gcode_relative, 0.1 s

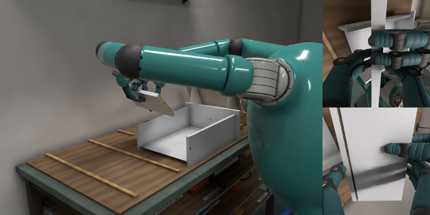R 575 131 235, 10 75 -65, 10 64 76, 111, tips 0 -66 146, 12 63 147, -12 62 147. L 546 163 252, -12 -62 -77, -17 -75 64, 8, tips 0 14 145, 12 -12 146, -12 -12 146. Base. Camera -259 977 480, 64 -73 -24, -76 -65 -3

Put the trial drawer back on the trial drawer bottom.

T1 G91 G1 X0.0 Y0.0 Z0.0 A0.0 B0.0 C0.0 S117.8
T1 M100 (thumb) 0.0 -2.9 -0.3
T1 M100 (index) 0.0 3.1 -0.5
T1 M100 (middle) 0.0 3.1 -0.5
T2 G91 G1 X0.0 Y0.0 Z0.0 A0.0 B0.0 C0.0 S0.0
